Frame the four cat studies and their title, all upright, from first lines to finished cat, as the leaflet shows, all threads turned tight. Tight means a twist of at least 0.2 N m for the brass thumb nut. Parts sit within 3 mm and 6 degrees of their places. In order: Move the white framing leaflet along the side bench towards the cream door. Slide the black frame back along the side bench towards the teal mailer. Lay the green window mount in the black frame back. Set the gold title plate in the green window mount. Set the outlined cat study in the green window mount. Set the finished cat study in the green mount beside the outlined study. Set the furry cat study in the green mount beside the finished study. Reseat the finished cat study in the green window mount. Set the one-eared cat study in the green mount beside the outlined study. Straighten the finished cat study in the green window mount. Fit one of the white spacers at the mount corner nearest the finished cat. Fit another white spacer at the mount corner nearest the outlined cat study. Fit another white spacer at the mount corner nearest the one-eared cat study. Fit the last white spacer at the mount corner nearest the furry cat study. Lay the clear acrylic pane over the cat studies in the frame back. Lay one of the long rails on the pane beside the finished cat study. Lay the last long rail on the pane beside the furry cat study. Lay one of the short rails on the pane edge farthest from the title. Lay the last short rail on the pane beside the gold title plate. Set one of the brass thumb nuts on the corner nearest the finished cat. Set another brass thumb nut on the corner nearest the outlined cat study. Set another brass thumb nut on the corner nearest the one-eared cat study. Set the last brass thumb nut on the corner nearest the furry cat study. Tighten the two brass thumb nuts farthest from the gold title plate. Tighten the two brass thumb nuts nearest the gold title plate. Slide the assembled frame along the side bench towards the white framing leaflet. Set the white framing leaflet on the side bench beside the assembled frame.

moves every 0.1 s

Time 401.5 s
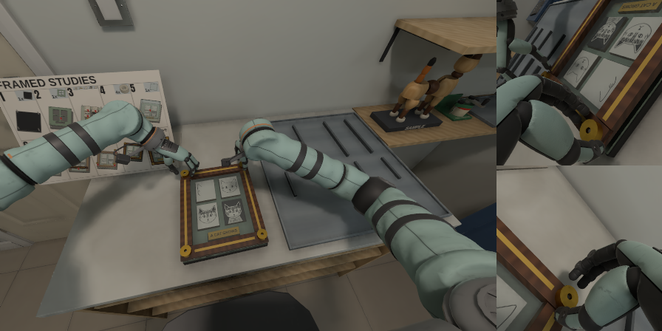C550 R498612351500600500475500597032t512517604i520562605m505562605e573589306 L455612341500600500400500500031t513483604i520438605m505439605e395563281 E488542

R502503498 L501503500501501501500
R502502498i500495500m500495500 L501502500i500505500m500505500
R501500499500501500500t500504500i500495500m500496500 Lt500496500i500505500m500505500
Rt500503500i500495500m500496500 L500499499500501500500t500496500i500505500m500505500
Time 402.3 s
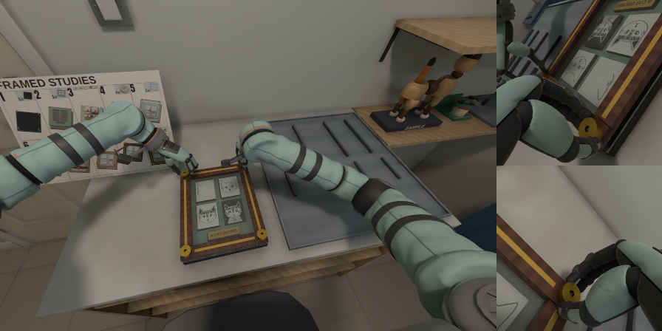C550 R499613351500600500477500597020t512523605i520555606m506555605e572590306 L455613342500600500400500504019t513479605i520446606m505447606e396563282 E488542

R500499499500507500500t504529488i497484494m499486494 L500499499500506500500t503469487i498515494m499513493
R501498499500510500500t504528488 L500499499500511500500
R501498499500514500500t505528487i497484494m500487494 L501499498500515500500i497516494m499514493
R501498499501516500500t505528488 L501498499501516500500
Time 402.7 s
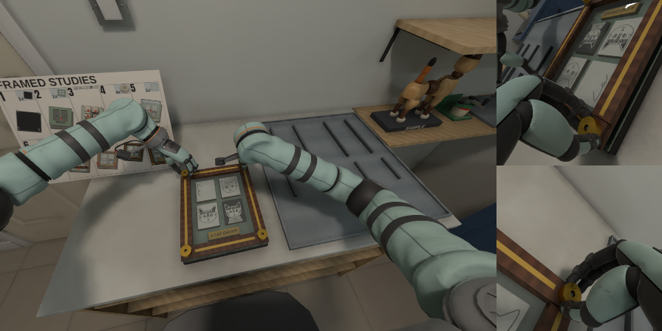C550 R499613351500600500490500600016t511525604i520553605m505554605e569591306 L455613342500600500401500517015t513475604i520446605m504448605e400564284 E488542

R501498499501517500500m499486494 L501498499501516501500m501513494
R501498499500517500500t508528488 L501498499500516501500
R501498499500517500500e483503499 L501499498500517501500
R501498499500517500500 L501499498500517500500t497472488i498518493
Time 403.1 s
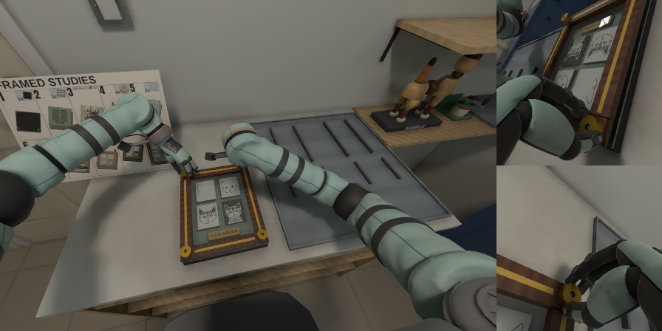C550 R499613351500600500518500598014t507525604i520552605m505552604e562594304 L455613342500600500410500543014t518475604i519446605m503450605e406563288 E488542

R501498499500517499500t511529487 L500499498500517500500
R500499499500516499500 L500499498501517501500
R500499498500515500500 L500499498501516501500t492473487
R501498498500510500500t514529487m500489495 L500499498500510501500
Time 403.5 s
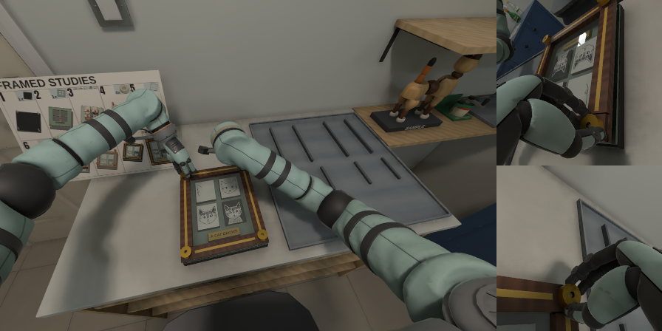C550 R499613351500600500541500591013t505526603i520551605m505552604e552598301 L455613342501600501423500564012t522474604i519445605m503451604e413562291 E488542

Lt488473488m501509495
Rt516529487
Lt487474488i498519493
Rt513522492i498489496m500491496 Lt492478491i499515495m501507496
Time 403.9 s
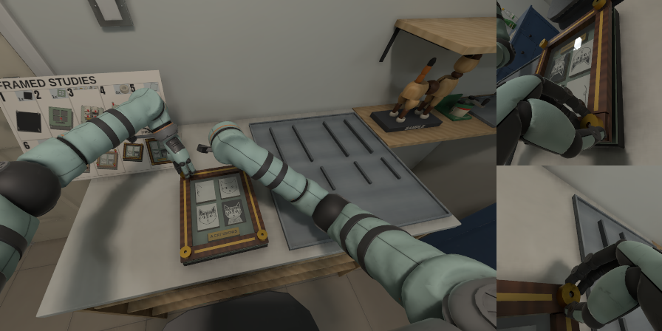C550 R499613351500600500544500590013t506526603i520551605m505552604e551599301 L455613342500600500424500565012t522474604i519445605m503451604e414562292 E488542

R500498499500499500500t504508498i499496499m500497499 L500499498501499500500t496493498i500505499m501502499
R500498499500497500500t499500500i500501500m500501500 L500499498501497500500t500501500i500499500m500499500
R500498499500496500500t500499500i499502500 L500498498500496500500i499498500m500498500
R501497499500492500500t500499500i500502500m500502500 L500497498500493501500t499502500i499497500m499498500
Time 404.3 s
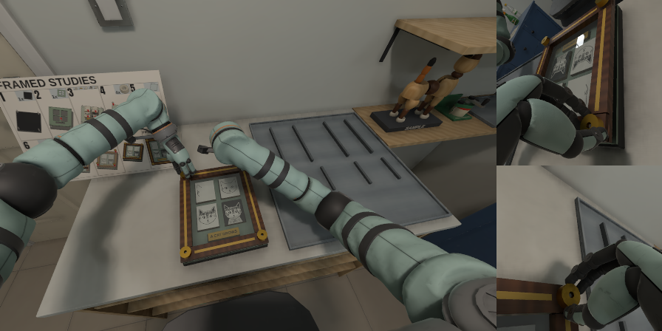C550 R499613351500600500540500591017t505523604i521552605m505553604e553598302 L455613342501600501422500563016t523475604i520443606m503450605e412563291 E488542

R501493499500476500500t501499500i500502500m500502500 L500494499500476501500t499502500i500498500m500497500
R501490499500459500500t502495500i500505500m500506500 L500490499500459500500t497506500i500495500m500492500
R501492498500451501500t505493500i500507500m500507500 L500492498501451499500t494507500i500494499m501490500
R501496498499449501500t506494500 L501496498501449499500t493506501i500496500m501492501
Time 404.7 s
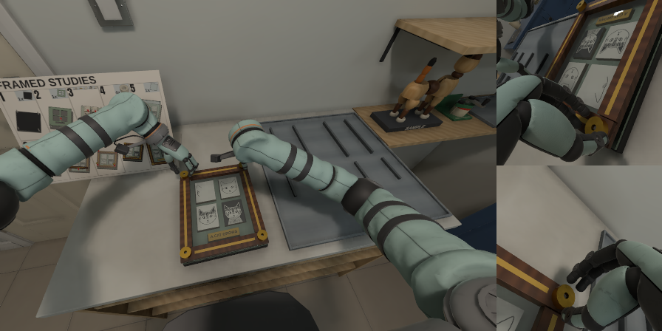C550 R499611351501600500499500600023t506520604i521556605m505557604e570590306 L455611342499600500403499525024t521479604i519440606m503445605e398563283 E488542

R500499499500448500500t505497501i499504501m500503501 L501500498500448499500t494503501i501500500m502496501e469493477
R500502500500452501500t503500501 L500502499500452499500t496501500
R501501500500470502500i499501500 L501501499501471499500t497500500m501499500
Rt501501500 L501499499501490499500
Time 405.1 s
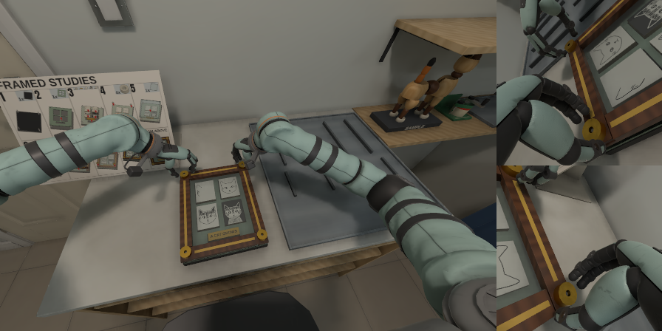C550 R499612351500600500432500574032t512516605i520561606m505561605e580586305 L455612342499600500412499453032t514483605i520438605m505439605e388560276 E488542

R500499500500498500500
hold
hold
R500500497t501503500i500497500m500497500 L500500497500501499500t500497500i500503500m500503500
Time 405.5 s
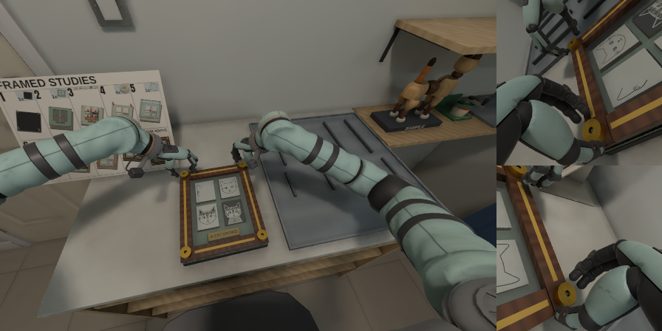C550 R499612351500600500431500572032t512517604i520561605m505561605e581586305 L455612342499600501412500452032t513483605i520438605m505438605e388560276 E488542

R499502496t500505500i500495500m500495500 L499502496t500494500i500505500m500505500
Rm500495500 Li500505500m500505500
R500499498500501501500t500504500i500495500m500495500 Lt500495500i500506500m500505500
Rt500504500i500495500m500495500 L500499499500501500500t500495500i500506500m500505500
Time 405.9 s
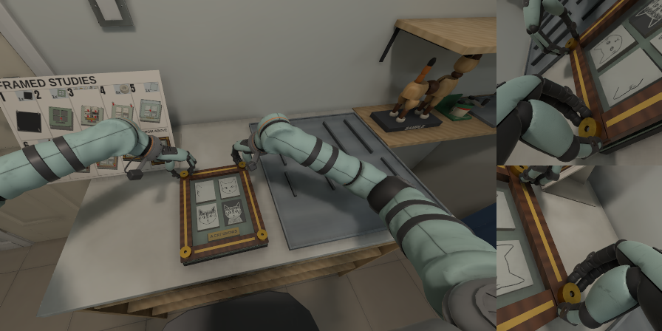C550 R498613350500600500431500573023t512521604i520557605m505557605e581587305 L454613341500600500412501453022t513478605i520443605m505443605e387560275 E488542

Rt500504500i500495500m500499500 Lt500498500i500506500m500505500
R500499499500501500500t500499500i500499500m500498499 Lt500497499i499502499m500502499
R500500499t501506498i500496499m500496498 L500500499500501500500t500490497i499504498m500504498
R500501499500501500500t501513496i499493498m500492497 L500501499500502500500t501483494i498507497m500507496
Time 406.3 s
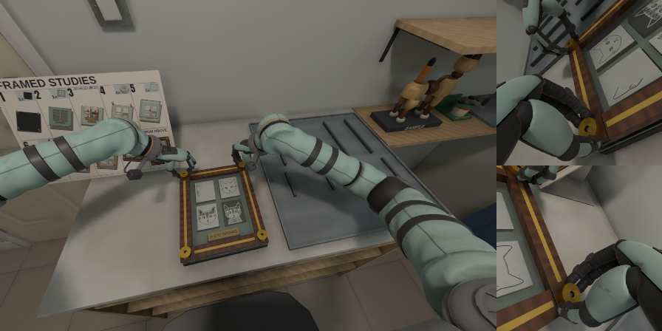C550 R498613350499600500432500574020t513523604i520555606m505555605e580587305 L454613341500600500411501454018t513477605i520446605m505446605e387561275 E488542

R501502498500502500500t502518495i499491497m499491497 L500501499500502500500t501482494i499508497
R501502499500504500500 L500502499500504500500i499509498m500508497
R500502499500507499500i499491497m499491497 L501502499500507500500
R500502499500511499500t503516495m500491497 L501502499500511501500
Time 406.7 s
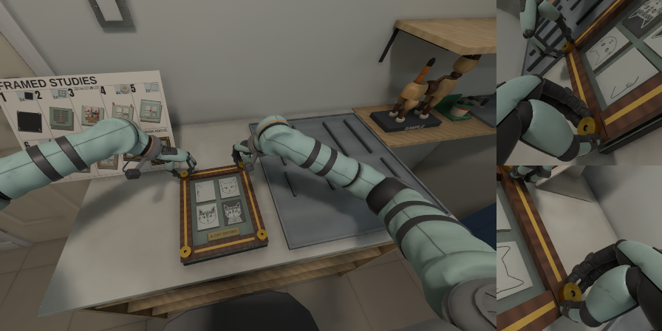C549 R498613351500600500437500578017t511525604i520554605m505554605e580588305 L454613341501600501408501460016t514476604i520447605m505446605e388562276 E488542

R500502500500515500500 L500502499500515501500
R501502500500517500500 L500502500500517500500
R501502500500517500500 L500502500500517500500
R501502500500517500500t507516495 L500502499500517501500t497483495m500506498
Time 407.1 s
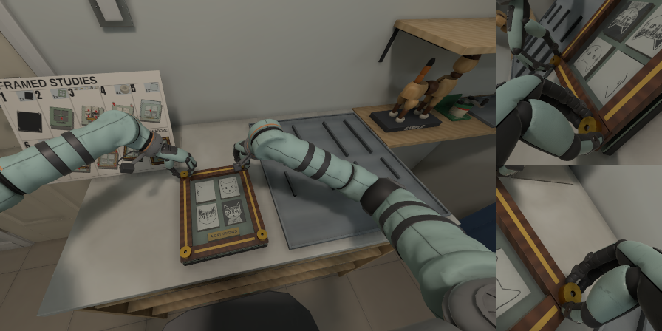C549 R498613351500600500457500590016t508525604i521553605m505554605e577589306 L454613342501600501402501482016t517476604i520447605m505448604e391564279 E488542

R501502500500517500500 L501502499500517501500
R501502500500517500500t510517495i498493498 L500502499500517501500t494483495
R501502499500518500500 L500503499500518501500
R501502499500518499500 L500503499500518501500t491484494i499509497m500505498
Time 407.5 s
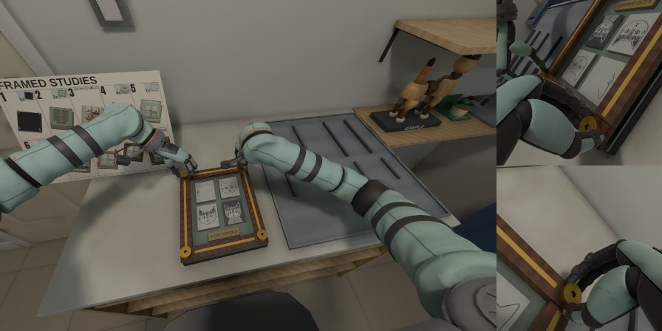C549 R498613351499600500480500598016t508524604i521552605m506555605e572591306 L454613342501600500400501506015t520475604i520446606m505448605e396565282 E488542

R502502500500517499500 L500503499500518501500
R502502500500517500500t510517495m499488495 L500503499500518501500t488484494
R502502500500518500500 L500503499500518501500
R502502500500518500500 L500503498500518501500
